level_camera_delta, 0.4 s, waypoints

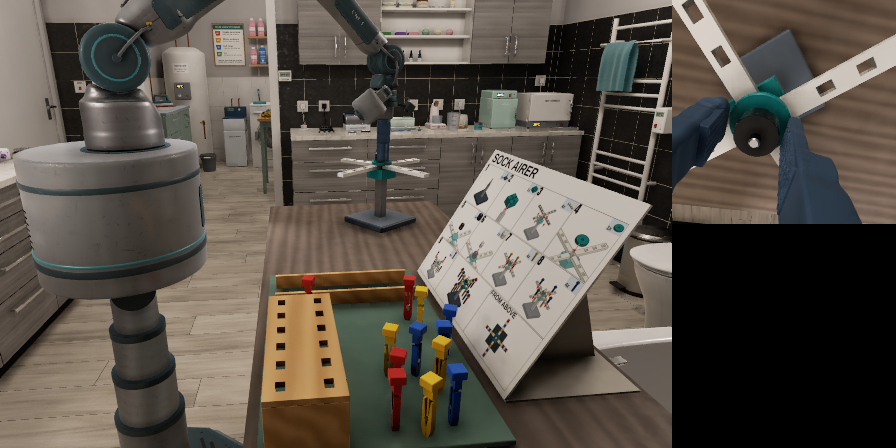R 126 216 1259, 0 100 0, -6 0 -100, 46. Base. Camera 413, 0 31 95, 100 1 0

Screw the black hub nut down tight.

R504500505500473499499 B501500500
